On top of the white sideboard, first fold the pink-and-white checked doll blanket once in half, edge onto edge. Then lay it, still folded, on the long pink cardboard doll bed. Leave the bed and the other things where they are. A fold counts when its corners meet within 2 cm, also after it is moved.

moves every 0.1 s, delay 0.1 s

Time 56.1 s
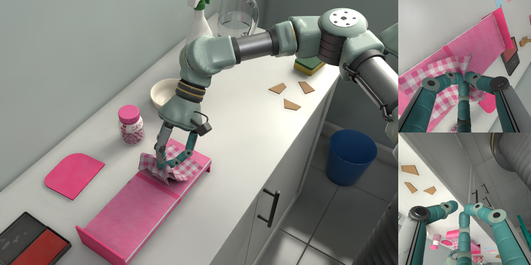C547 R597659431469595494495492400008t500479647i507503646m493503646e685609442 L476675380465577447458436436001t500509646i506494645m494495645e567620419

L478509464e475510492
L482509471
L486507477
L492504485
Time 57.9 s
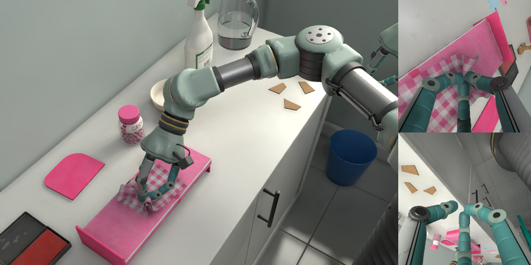C547 R598659431469595494495492400008t500479647i507503646m493503646e685609442 L468684368463575445459434437001t500509646i506494645m494495645e557627415

L504499503502501499500
hold
hold
hold
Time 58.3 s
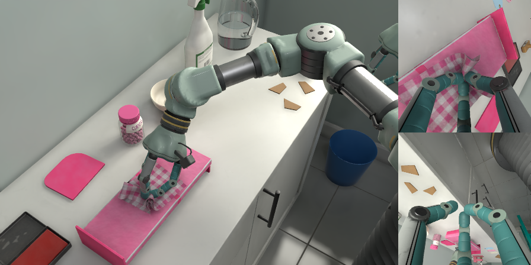C547 R598659431469595494495492400008t500479647i507503646m493503646e685609442 L469685370464576446458435436001t500509646i506494645m494495645e558626415

Lt500507500i499502500m501502500
Lt500512498
Lt500512499
Lt500516500
Lt500520502
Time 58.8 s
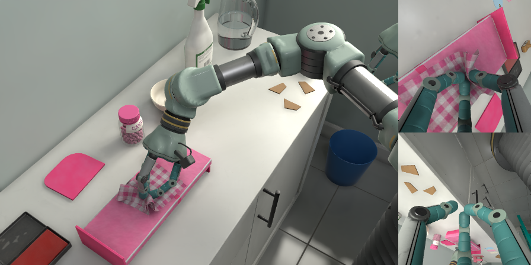C547 R598659431469595494495492400008t500479647i507503646m493503646e685609442 L469685370464576447457436436008t500520645i507496646m493496646e558626415

Lt500519502
Lt500513501
Lt500506500
hold
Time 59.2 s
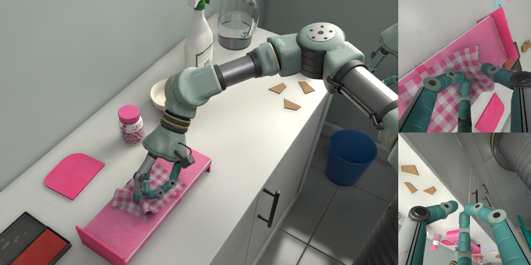C547 R598659431469595494495492400008t500479647i507503646m493503646e685609442 L469685370464576447457436436021t500540647i507496646m493496646e558626415

hold
hold
L501498498504499498500
L501497497507499495500
L501496495512499492500
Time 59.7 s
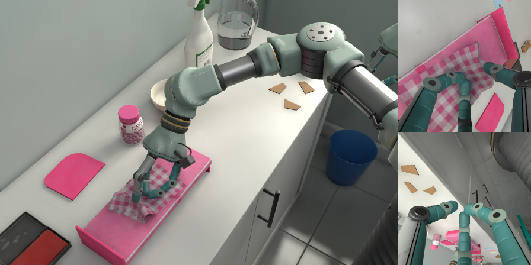C547 R598659431469595494495492400008t500479647i507503646m493503646e685609442 L469685370465578448457437435022t500541647i507496646m493496646e556624415

L501496494515500490500
L501496493517500488500
L501496493518500488500
L501497494519500488500
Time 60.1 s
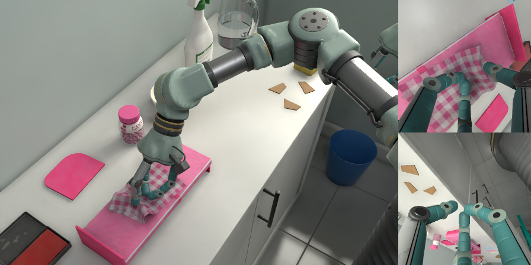C547 R598659431469595494495492400008t500479647i507503646m493503646e685609442 L469684368474588461451453426022t500541647i507496646m493496646e548611409

L501497494519500488500
L501498494519500488500
L500498493518500488500
L500499494516500489500
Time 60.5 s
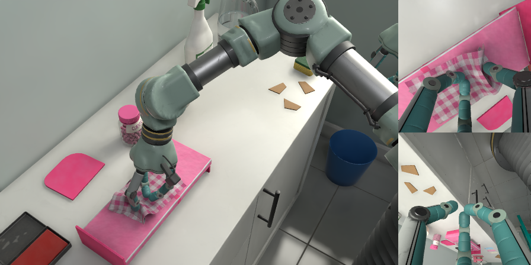C547 R598659431469595494495492400008t500479647i507503646m493503646e685609442 L469684367487597480447476419022t500541647i507496646m493496646e537599399

L500500494514500491500
L501502496511500493500
L501502497508500495500
L501501498
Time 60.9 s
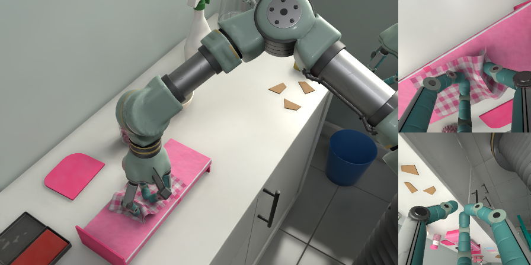C547 R597659431469595494495492400008t500479647i507503646m493503646e685609442 L469685366497600495445494417022t500541647i507496646m493496646e530595390

hold
hold
hold
hold
L501500499
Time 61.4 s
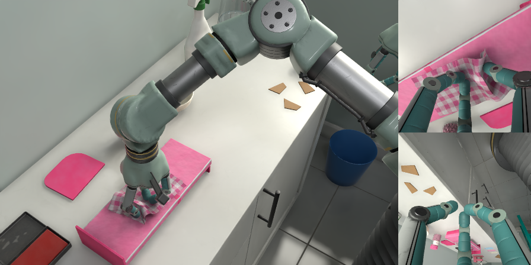C547 R598659431469595494495492400008t500479647i507503646m493503646e685609442 L469686366499600498445497416021t500541647i506497645m494497645e529594389

L501501499i499501500
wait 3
Lt500515500
Lt500520500
hold
hold
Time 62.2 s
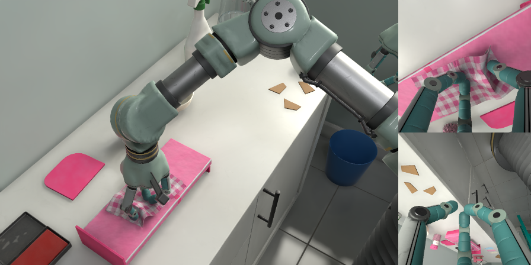C547 R598659431469595494495492400008t500479647i507503646m493503646e685609442 L469686366499600498445497416030t500556647i506497645m494497645e529595389

hold
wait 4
Lt500509500
hold
hold
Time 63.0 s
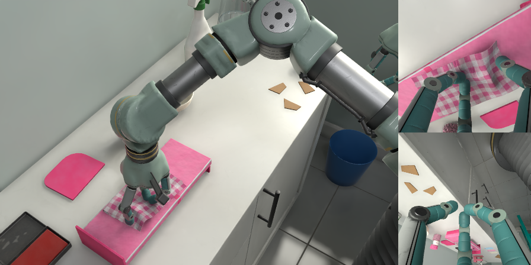C547 R598659431469595494495492400008t500479647i507503646m493503646e685609442 L469686366499600498445497416035t500563647i506497645m494497645e529595389

hold
hold
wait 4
L501491499
L501483499
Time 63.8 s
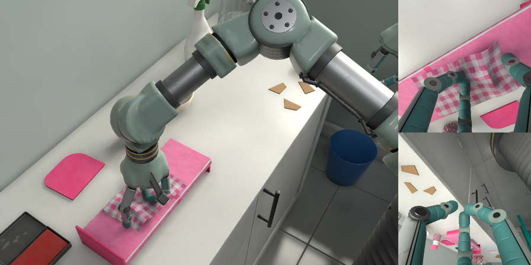C547 R598659431469595494495492400008t500479647i507503646m493503646e685609442 L469685366499600498445498416040t500570647i507497646m493497646e529595389

L501469501
L501459502501500500500
L501456504502500499500
L500461503
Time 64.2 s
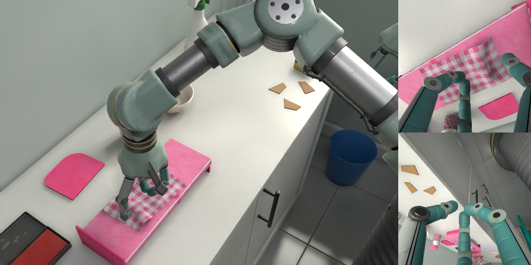C547 R597659431469595494495492400008t500479647i507503646m493503646e685609442 L469677367499600498445498416041t500570647i507497646m493497646e531590389

L500474502
hold
hold
hold
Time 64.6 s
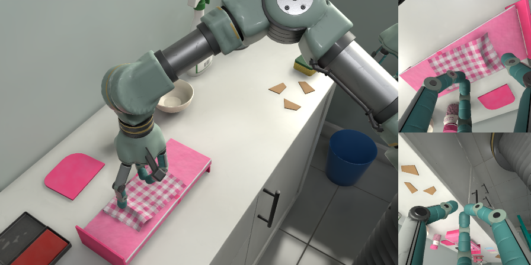C547 R598658431469595494495492400008t500479647i507503646m493503646e685609442 L469669368500600500445499416041t500570647i507497646m493497646e532585387

hold
Rt500502500i509506501m490506501 L507490497t500480501i512492501m488492502
Rt500493500i516510501m483510501 L513482496t500478500i532480501m467480501
Rt500485500i523514501m477514501 L520472494t500489499i540476500m462478501
Rt500477500i525515500m475515500 L526466492t500504499i536479500m464480500
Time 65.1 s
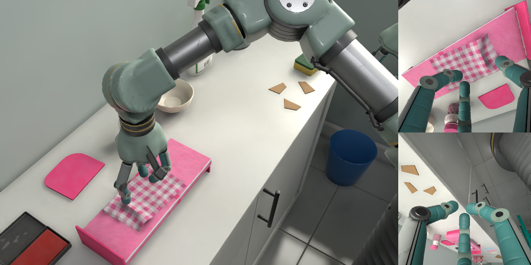C547 R597659431469595494495492400024t500477647i516509646m484509647e685609442 L471666367500600500445499416054t500552648i523487648m477486648e535582388

Rt500481500i519511500m481511500 L531463490m478488499e525469499
L533464489
L531468489
L527474491
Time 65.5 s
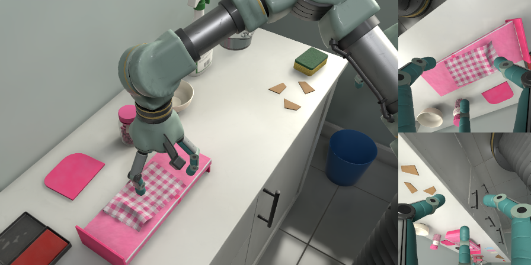C547 R598659431469595494495492400069t500456647i537521647m463521647e685609442 L479656365499600500445499416101t500559647i551471647m450471647e541574387

Ri501501500 L518483494
hold
L505496498
hold
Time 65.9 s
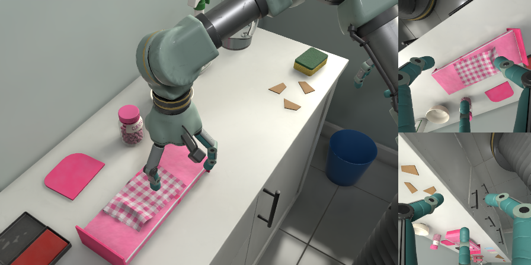C547 R598658431469595494495492400073t500455647i538522647m462522647e685609442 L485650363499600500445499416103t500559647i552470647m448471647e547568387

hold
hold
hold
hold
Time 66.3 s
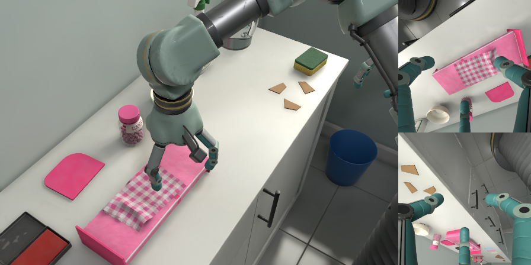C547 R597659431469595494495492400073t500455647i538522647m462522647e685609442 L486650363500600500445500416103t500559647i552470647m448470647e548568387

hold
hold
hold
hold
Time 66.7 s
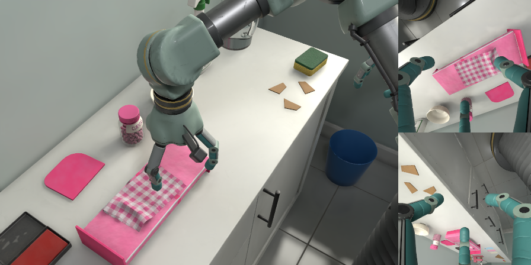C547 R598659431469595494495492400073t500455647i538522647m462522647e685609442 L486650363500600500445500416103t500559647i552470647m448470647e548568387

done
